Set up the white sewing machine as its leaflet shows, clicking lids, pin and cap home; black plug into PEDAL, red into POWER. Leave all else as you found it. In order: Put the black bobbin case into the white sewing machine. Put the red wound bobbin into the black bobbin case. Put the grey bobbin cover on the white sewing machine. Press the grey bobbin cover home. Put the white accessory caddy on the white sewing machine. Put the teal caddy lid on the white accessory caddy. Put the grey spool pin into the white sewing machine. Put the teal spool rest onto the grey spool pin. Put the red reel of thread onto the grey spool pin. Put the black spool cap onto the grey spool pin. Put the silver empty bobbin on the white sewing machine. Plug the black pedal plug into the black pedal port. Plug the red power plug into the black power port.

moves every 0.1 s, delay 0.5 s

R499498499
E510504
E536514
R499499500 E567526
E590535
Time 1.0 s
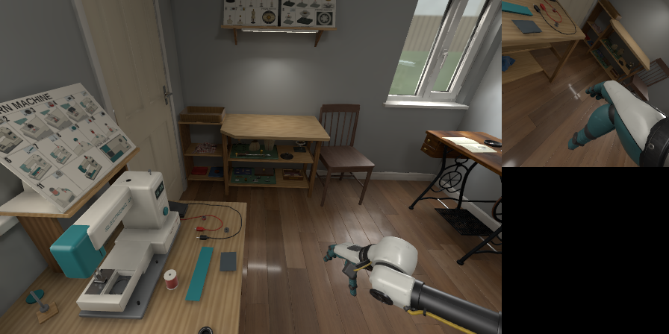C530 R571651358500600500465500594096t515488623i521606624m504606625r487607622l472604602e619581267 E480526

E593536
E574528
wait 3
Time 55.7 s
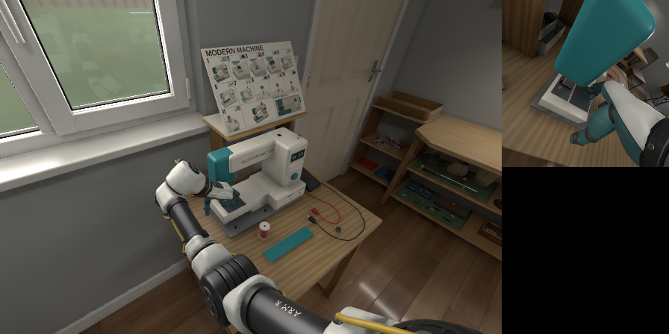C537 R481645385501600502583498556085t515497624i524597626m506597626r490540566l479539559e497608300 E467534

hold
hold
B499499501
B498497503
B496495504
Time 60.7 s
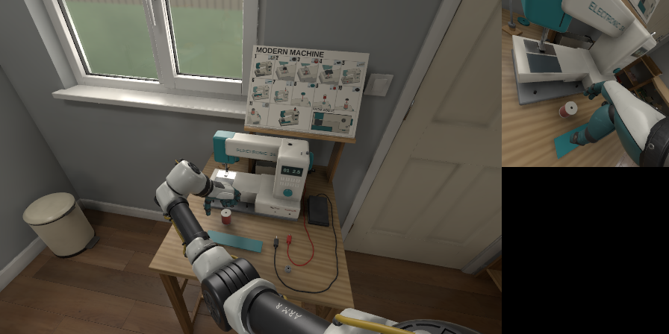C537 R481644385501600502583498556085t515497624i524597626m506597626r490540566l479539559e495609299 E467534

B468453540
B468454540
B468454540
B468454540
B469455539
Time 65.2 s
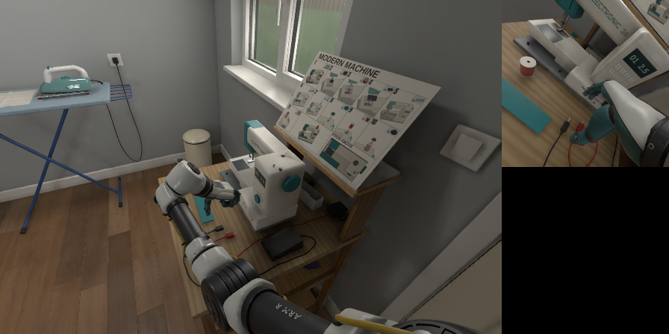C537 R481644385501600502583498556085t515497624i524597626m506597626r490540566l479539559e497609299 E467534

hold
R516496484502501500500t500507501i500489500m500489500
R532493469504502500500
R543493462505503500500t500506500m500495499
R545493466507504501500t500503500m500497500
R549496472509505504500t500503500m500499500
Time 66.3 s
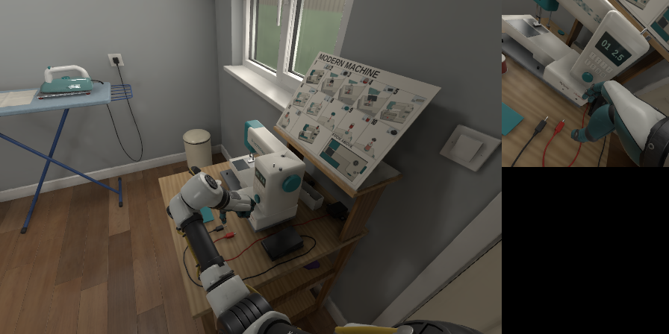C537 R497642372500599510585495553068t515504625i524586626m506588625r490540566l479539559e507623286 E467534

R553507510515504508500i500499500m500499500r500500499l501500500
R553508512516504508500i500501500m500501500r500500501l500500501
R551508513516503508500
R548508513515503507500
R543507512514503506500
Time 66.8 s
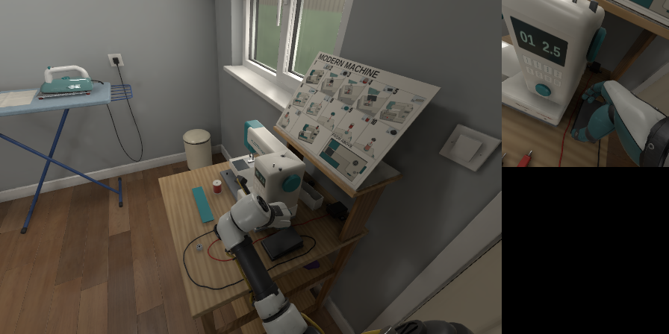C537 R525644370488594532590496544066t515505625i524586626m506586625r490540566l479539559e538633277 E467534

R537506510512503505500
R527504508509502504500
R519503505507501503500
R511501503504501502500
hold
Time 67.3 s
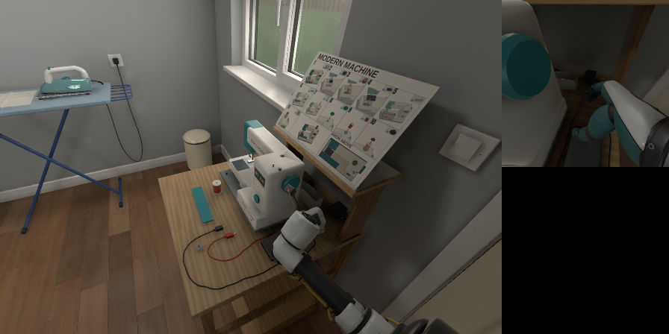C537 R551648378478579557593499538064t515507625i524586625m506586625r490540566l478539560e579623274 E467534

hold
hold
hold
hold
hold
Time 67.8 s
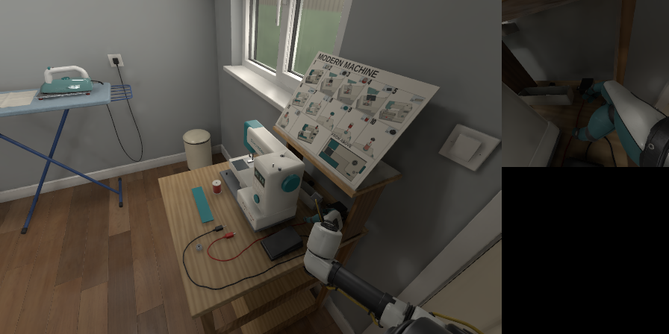C537 R564650383475568569594500535064t515507625i524587625m506586625r490540566l478539560e594612273 E467534

hold
hold
R499499500
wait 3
R501500511502500499500
R503501522505501499500
R505502527506502499500
R506502526506501498500
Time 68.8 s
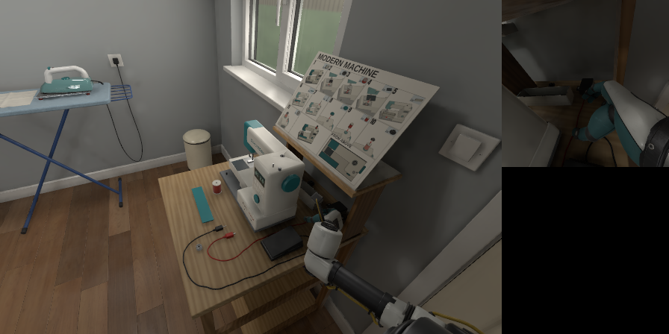C537 R564651383475568569594500534064t515507625i524587625m506586625r490540566l478539560e594612273 E467534

R507502525505501498500
R509502525505500498500
R512502523504499499500
R515501522503499501500
R514501521501498501500
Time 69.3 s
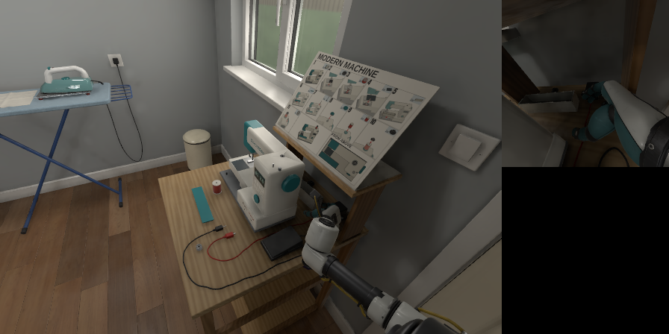C537 R566652392477564573594497533064t515507625i524587625m506586625r490540566l478539560e589616276 E467534

R511502520500497501500
R505504516497495500500
R500505512495493499500
R498506510494493499500
R497506508494494499500
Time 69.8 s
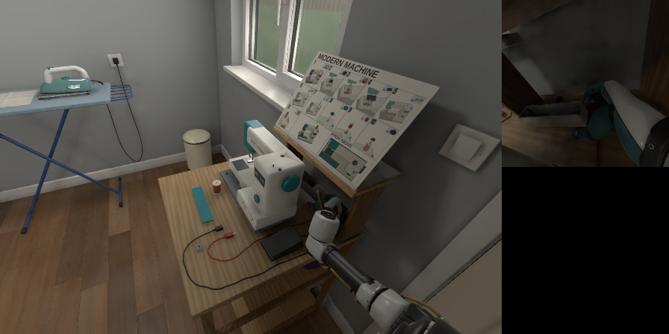C537 R572653405477559577594493534064t515507625i524587625m506586625r490540566l478539560e583618283 E467534

R496505507495494499500
R497504505496495499500
R498502504497496500500
R499501502497498500500
R499499501
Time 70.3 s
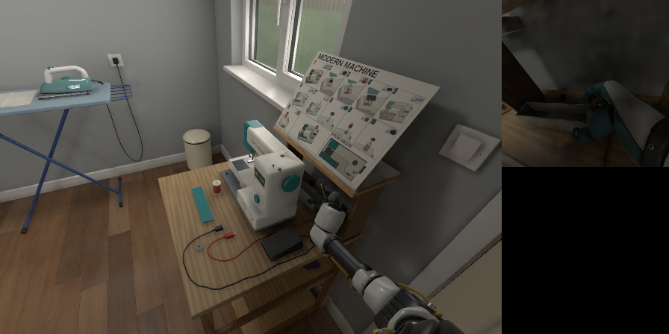C537 R574657413469565570590496544064t515507625i524587625m506586625r490540566l478539560e580616289 E467534

hold
hold
Rt500504500i500495500m500495500
hold
Rm500495500
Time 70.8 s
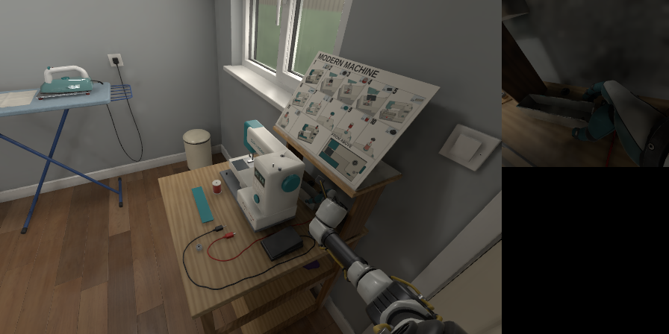C537 R573660415465569563587498550064t515507625i524587625m506586625r490540566l478539560e577616293 E467534

Rt500504500i500495500m500495500
Ri500495500m500495500
Rt500504500i500495500m500495500
Rt500504500i500495500m500495500
Rt500504500i500495500m500495500
Rt500504500i500495500m500495500
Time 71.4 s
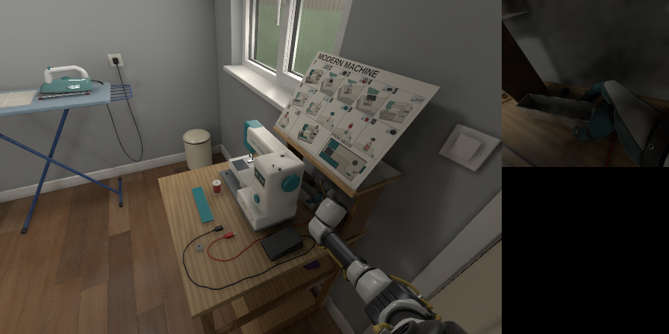C537 R572660415465569563587498550056t515510625i524582625m506582625r490540566l478539560e576616293 E467534

Rt500500499i500494500m500498500
Rt500508499i500496499m500497499
Rt501525495i499490498m500490497r500500497l501501498
Rt503540488i498483495m499483494
Rt504543485i497480494m499481492r500500497l501501497
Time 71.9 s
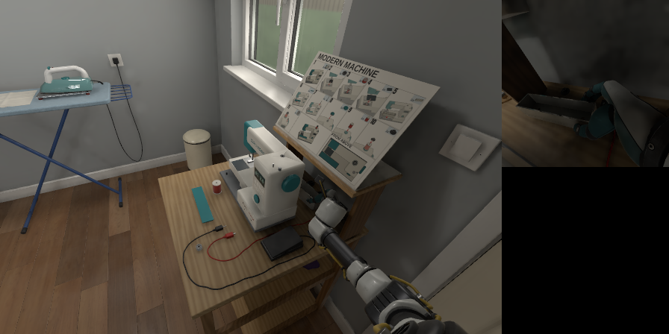C537 R572660415465569563587498550044t515516625i524575626m506574625r490540566l478539560e576616293 E467534

Rt505543484i497478493m499478491r500500497l501500497
Ri498477493r500500497
Ri498477493m499478492r500500497l500500498
Rr500500497l500500498
hold
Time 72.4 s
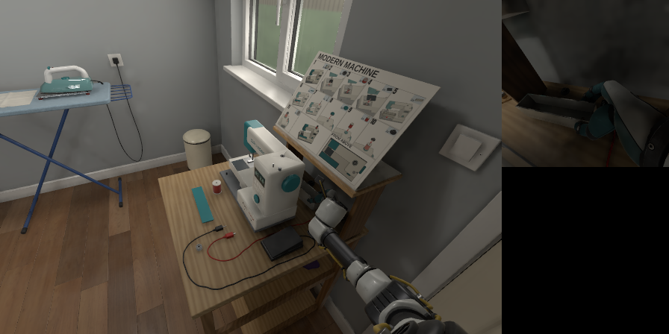C537 R572660415465569563587498550039t515518624i524572625m506572625r490540564l479540558e576616293 E467534

Rr500501497l500501498
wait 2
Rr500501499l500501498
hold
R500498498
Rr500501499
hold
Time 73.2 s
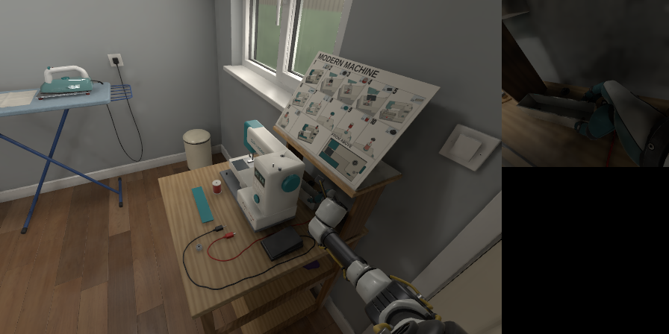C537 R573660415465569563587498550038t515519624i524572625m505572625r490541557l478541552e576616293 E467534

hold
R499493496
R497490494
R495490491500501501500
R493492489500503501500
R492493488500504500500
R492493490501504500500
R494494491501503500500
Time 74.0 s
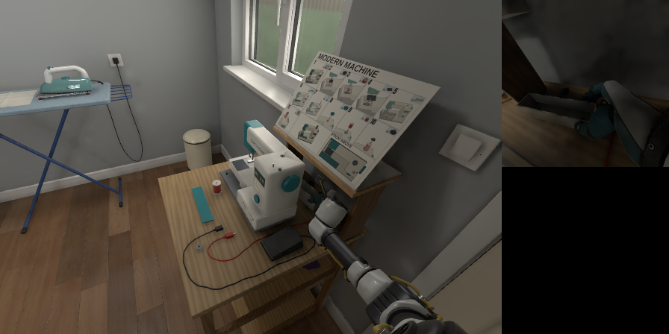C537 R573659414465569563587498550038t515518624i524572625m505572625r490542556l478542551e577616292 E467534

R496495493500502500500
hold
hold
R499498499
R499498499501500501500
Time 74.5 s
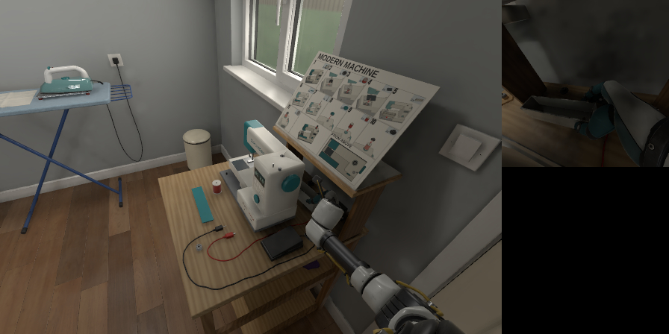C537 R570656410468569565589499545038t515518624i523572625m505572625r490542556l478542551e580616289 E467534

hold
Rt504542484m500479492r499501499
hold
hold
R499496490503502501500t506552475i497472490m500473488
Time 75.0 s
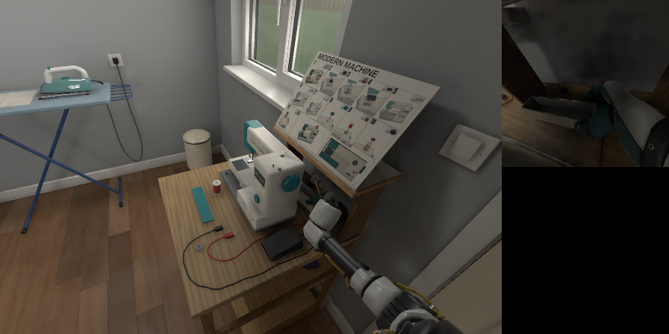C537 R569656408469570565590499544038t515518624i523572625m505572625r490542556l478542551e580617288 E467534

R498495481506504502500t507554473i497470489m499472487
R498495477507506502500
R498495477506506502500t507554472
R498496477504506501500
R498495477503506501500
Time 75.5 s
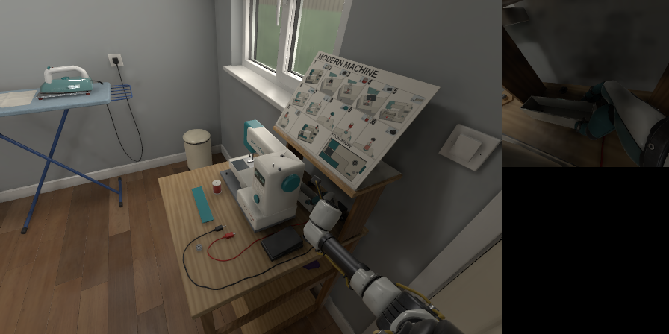C537 R569656408469569565590499544038t515518624i523572625m506572625r490543556l478542551e580617288 E467534

R498495477502506501500
R499495479501505501500
R499496483501504500500
R499496487501503500500
hold
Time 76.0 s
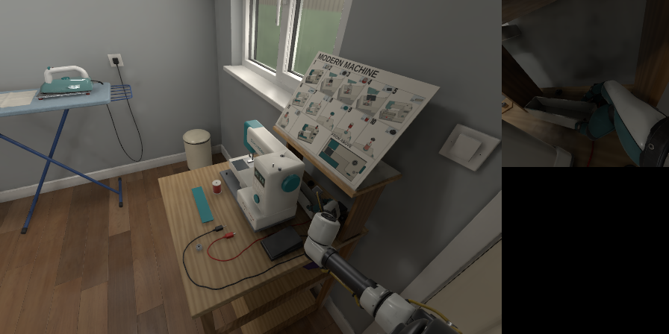C537 R568654398474562574594498535038t514518624i523572625m500571624r490543556l478542551e585617280 E467534

R499498497500501500500
hold
hold
hold
Rt506555472i497469488m505472487
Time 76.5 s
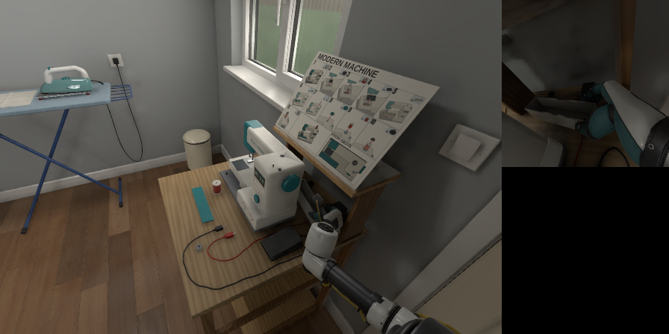C537 R568652389480561577596498526038t514518624i523572625m500571624r490543556l478542551e588617274 E467534

hold
R499498500
hold
hold
Rt505555472
hold
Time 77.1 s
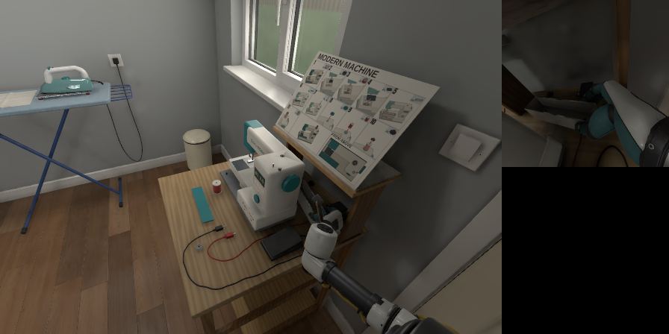C537 R568653388481561577597498526038t514518624i522572625m500571624r490543556l478542551e588617274 E467534

hold
R499494486502503499500
R498489473504506499500
R498487466504507498500
R497486467504506498500t505555472
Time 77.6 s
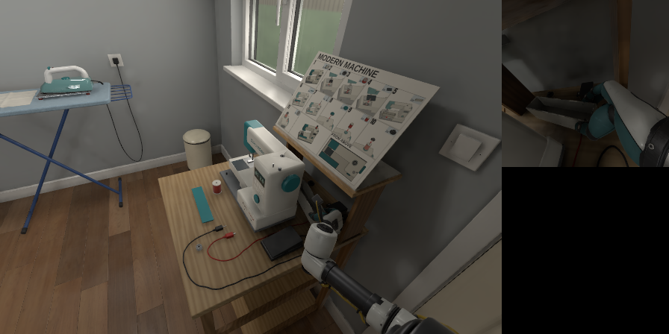C537 R568653388481561577597498526038t513518624i521572625m500570624r490543556l478542551e588617274 E467534

R496488467504506498500
R495489468504506499500
R493489468
R490489468501502500500
R488491469500502500500
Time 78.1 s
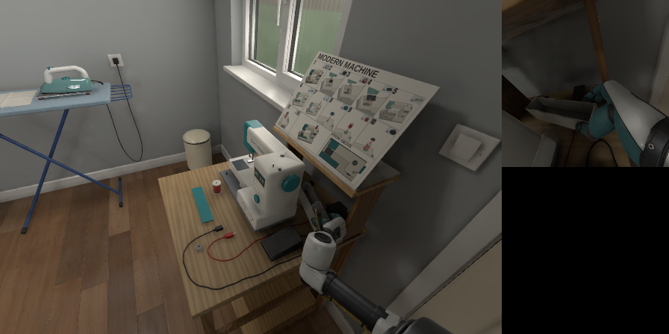C537 R568649378488558581598495518038t513518624i521572625m499571624r490543556l478542551e590617269 E467534

R487492470501502500500
R488492471
R489492473500501500500
R491493479500501500500
R493495485
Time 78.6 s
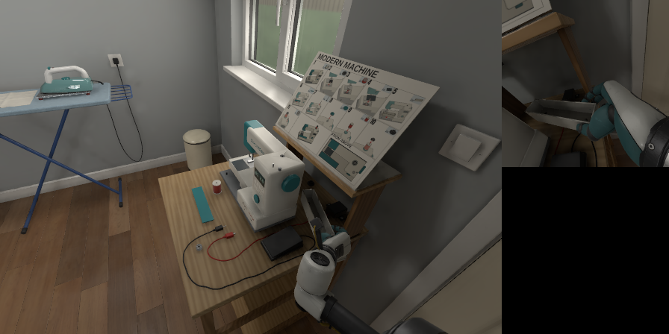C537 R565644361494555583599494511038t510518624i521571625m499571624r490543556l478542551e590619257 E467534

R496497492
hold
hold
hold
hold
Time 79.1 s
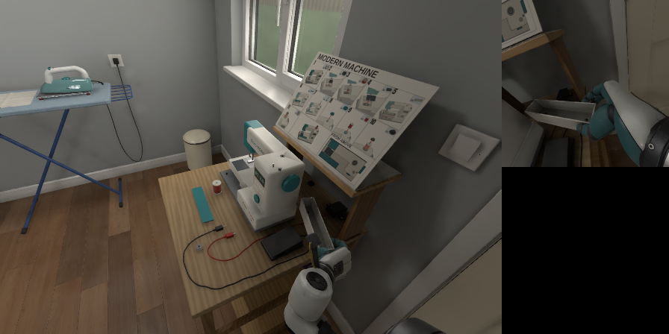C537 R560641348496555583599494508038t510518624i521571625m499571624r490543556l478542551e583623244 E467534

hold
B503504496
B508512489
B513522482
B519530475
B524538468
B528543462
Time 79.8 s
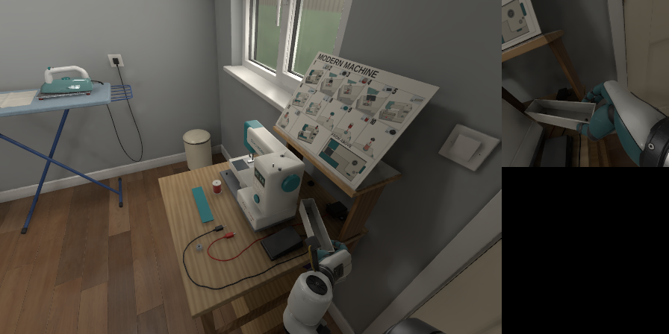C537 R560640347496555583599494508038t510518624i521571625m499571624r490543556l478542551e582623242 E467534

B532548458
B535552454
B537555451
B538556451
B538556452
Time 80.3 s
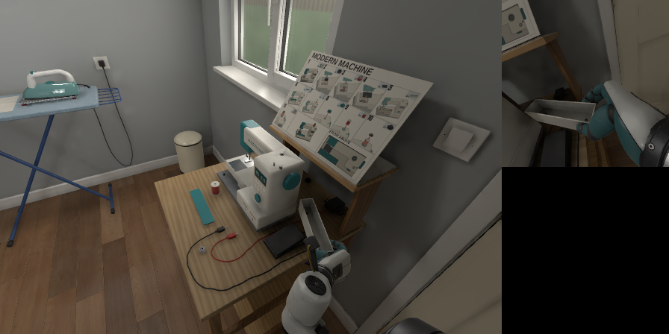C537 R559640347496555583599494508038t510518624i521571625m499571624r490543556l478542551e580624241 E467534

B537555452
B534551455
B531547459
B528542463
B523535469
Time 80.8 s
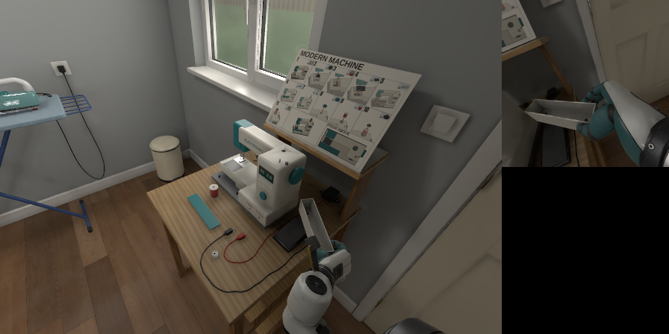C537 R560640347496555583599494508038t510518624i521571625m499571624r490543556l478542551e582623242 E467534

B518528476
B512520483
B507511490
hold
B502504496
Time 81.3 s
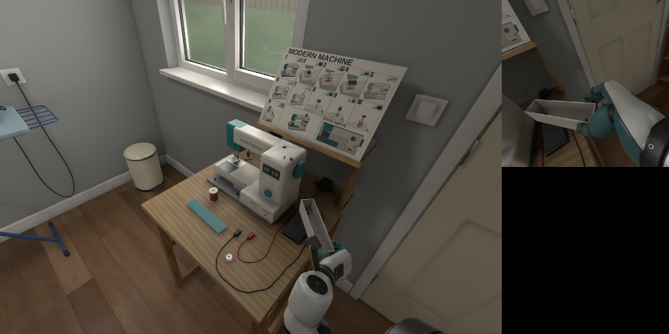C537 R560640347496555583599494508038t510518624i521571625m499571624r490543556l478542551e584623242 E467534

B505508492
B508514488
B511519484
B514524479
B517529474
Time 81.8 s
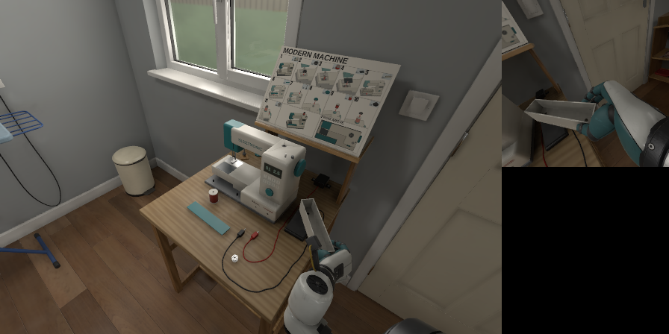C537 R560640347496555583599494508038t510518624i521571625m499571624r490543556l478542551e584623242 E467534

B519533470
B522536466
B525540463
B527544460
B529547457
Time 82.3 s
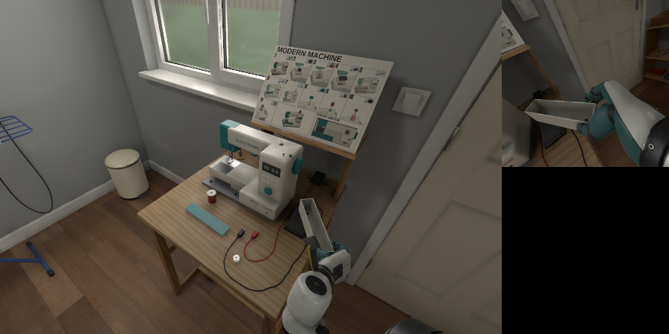C537 R559640347496555583599494508038t510518624i521571625m499571624r490543556l478542551e581624241 E467534

B531551453
B533554451
B534555450
B536558447
B538560445
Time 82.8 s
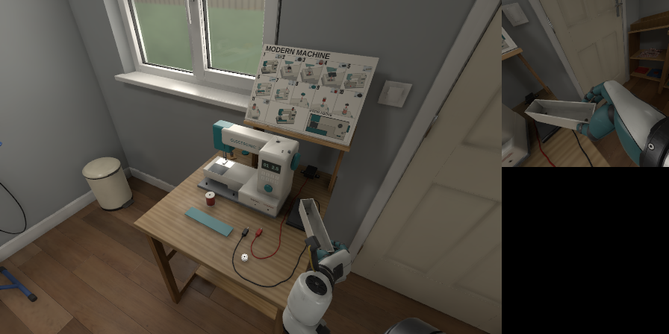C537 R559640347496555583599494508038t510518624i521571625m499571624r490543556l478542551e581623242 E467534

B539561444
B539561443
B539563442
B539562443
B540563442
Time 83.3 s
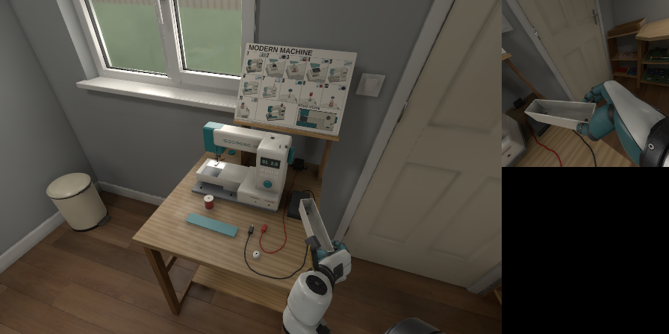C537 R559640347496555583599494509038t510518624i521571625m499571624r490543556l478542551e582623242 E467534

B539561443
B539562443
B538560445
B536557447
B535556448
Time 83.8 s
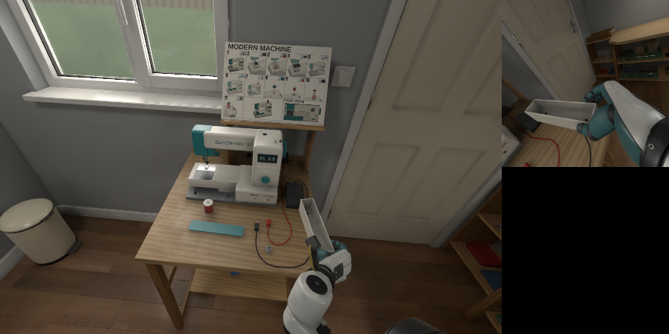C537 R560640347496555583599494509038t510518624i521571625m499571624r490543556l478542551e582623242 E467534

B534554450
B532552453
B529548457
B527544459
B525540463
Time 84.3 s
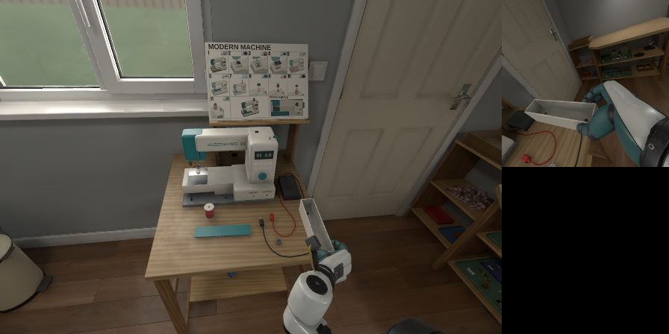C537 R560640347496555583599494508038t510518624i521571625m499571624r490543556l478542551e583623242 E467534

B523537466
B520534470
B517529473
B514525478
B512520482
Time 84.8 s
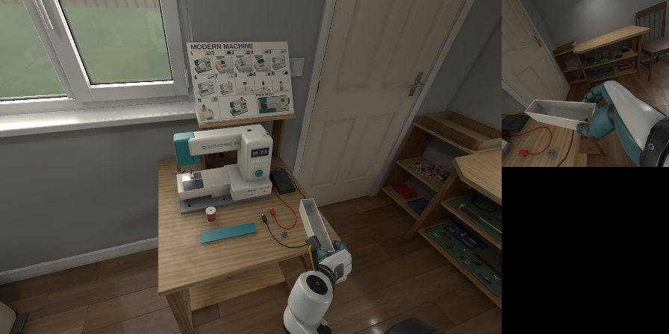C537 R560640347496555583599494508038t510518624i521571625m499571624r490543556l478542551e584623242 E467534

B509515486
B506510491
B503505496
hold
hold
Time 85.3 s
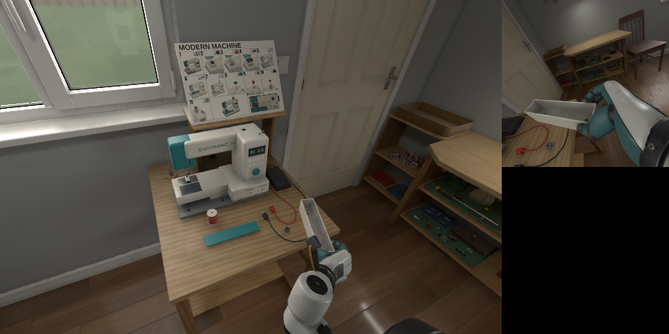C537 R560640347496555583599494508038t510518624i521571625m499571624r490543556l478542551e583623242 E467534

R487498507500493500500
R474497514500486500500
R468497518499484500500
R468498518499483500500
R468498519499483500500
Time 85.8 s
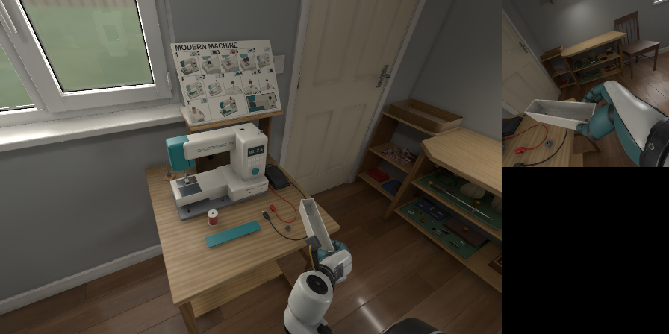C537 R560640347496555583599494508038t510518624i521571625m499571624r490543556l478542551e583623242 E467534

R469498518499483500500
R469497518500483500500
R469497518500483500500
R469497518499483500500
R470498518499483500500
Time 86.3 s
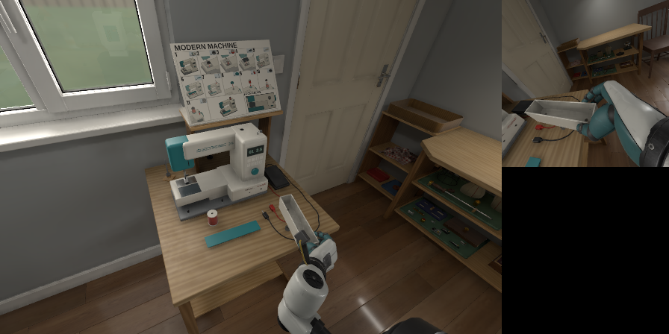C537 R548640354479556580595494529038t510518624i521571625m499571624r490543556l478542551e579626244 E467534

R475498515499483501500
R481498512499483501500
R484497510500483501500
R485498509500483502500
R485498508500484502500
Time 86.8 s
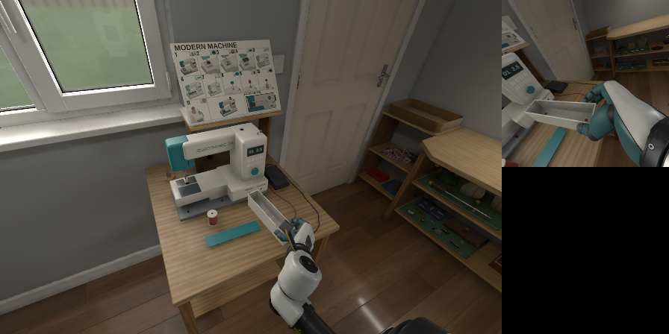C537 R531640363456558569582495557038t510518624i521571625m499571624r490543556l478542551e574629250 E467534

R485498509499484501500
R484498509499483501500
R485498509500483501500t510555473
R488500508500483501500
R491501507500483501500
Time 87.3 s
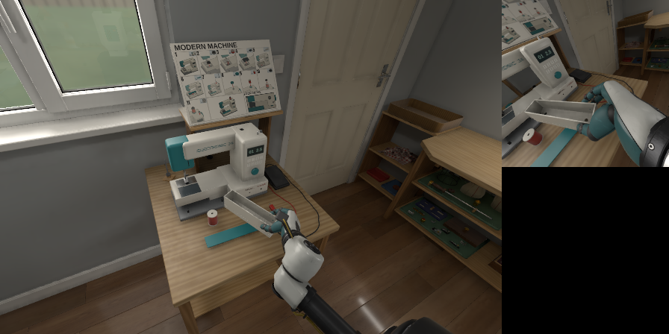C537 R519640369437558551561497579038t510518624i521571625m499571624r490543556l478542551e579626259 E467534

R495501506500483501500
R497501505500484500500
R499502504499484500500
R499503503500483500500
R499503503500483500500
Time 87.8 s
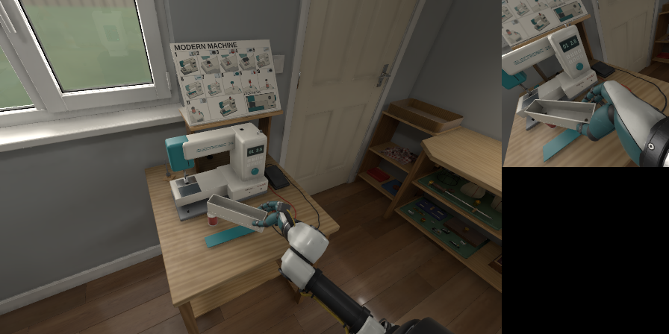C537 R512640373423557529535499594038t510518624i521571625m500571624r490543556l478542551e584621269 E467534

R499503503500484499500
R501503503500484499500
R503505501499483499500
R508509497499483500500
R513512493500483500500
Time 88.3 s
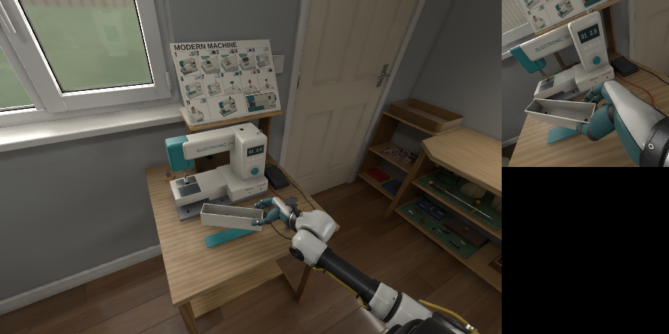C537 R510642375418557505505500600038t511518624i521571625m500571624r490543556l478542551e591613279 E467534

R516512491500484500500
R515511491500486500500
R512510493500488500500
R509509494500490500500
R505509495500493500500
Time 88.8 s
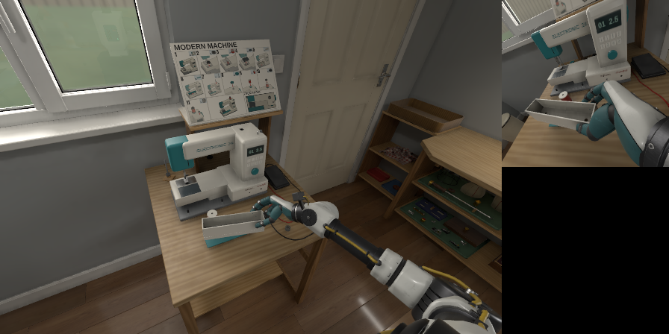C537 R511646375421557480476501597038t511518624i521571625m500571624r490543556l478542551e593604290 E467534

R503510496500496499500
R501509497
R499507498
hold
Rt507556473
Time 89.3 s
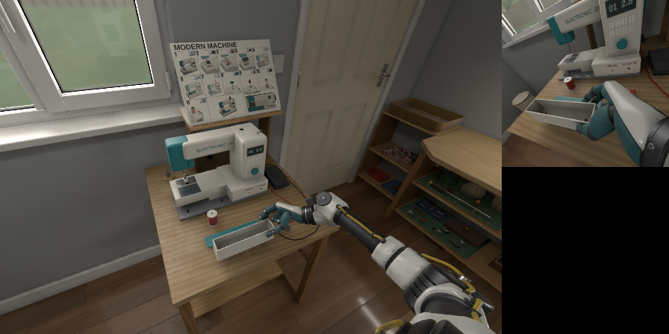C537 R519653371428558462454500589038t511518624i521571625m500571624r490543556l478542551e591603295 E467534

R500498499
hold
hold
hold
hold
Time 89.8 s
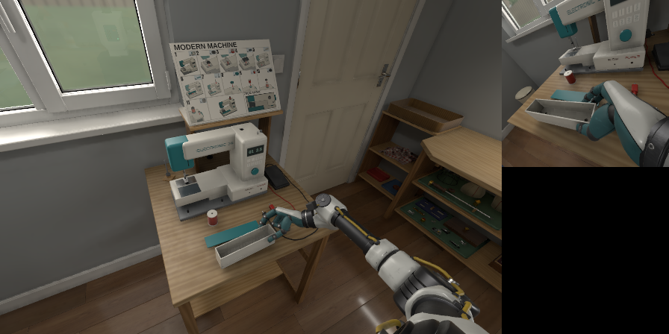C537 R519658370429558460451501587038t511518624i521571625m500571624r490543556l478542551e588606295 E467534

R500500499
R500501499
R499501499
R499501499
hold
R500499499500500499500t506545483i500477493m506477491
Rt501516497i500492498m503492498
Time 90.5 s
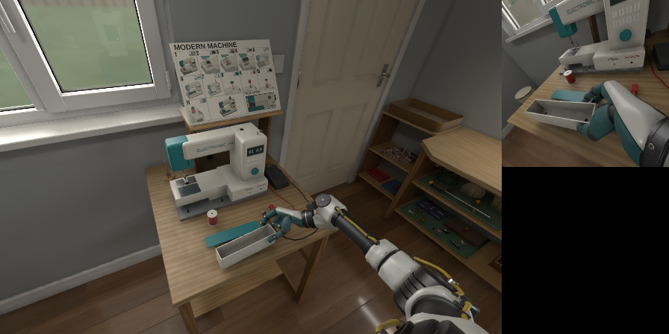C537 R520658370430558460451501587038t510518624i521571625m499571624r490543556l478542551e588606295 E467534

R499499499500500500500t500499500i499501500m498501500
Rt500497500i499504500m496502500
Rt500496499i499505500m498504500
Rt502486499i501518500m500517500r500498504l501498504
Rt504488499i502513500m504518500r500499503l500499503
